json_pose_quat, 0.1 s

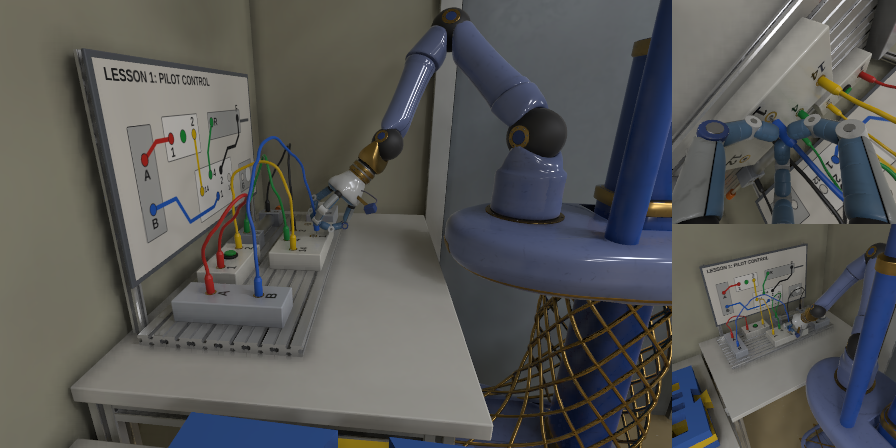R 530 16 91, 65 23 -72, 68 25 69, 12, tips 0 -15 130, 13 5 132, -12 5 132. Base. Camera 375 848 378, 12 -94 -32, -99 -12 -1
{"arm": {"position": [0.530, 0.016, 0.091], "rotation": [0.216, 0.530, 0.762, 0.303], "gripper": 0.012, "thumb": [0.000, -0.015, 0.130], "index": [0.013, 0.005, 0.132], "middle": [-0.012, 0.005, 0.132]}, "base": [0.000, 0.000, 0.000]}

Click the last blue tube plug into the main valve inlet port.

{"arm": {"position": [0.534, 0.016, 0.088], "gripper": 0.000, "thumb": [0.000, -0.014, 0.131], "index": [0.000, 0.003, 0.123], "middle": [0.002, 0.003, 0.123]}}
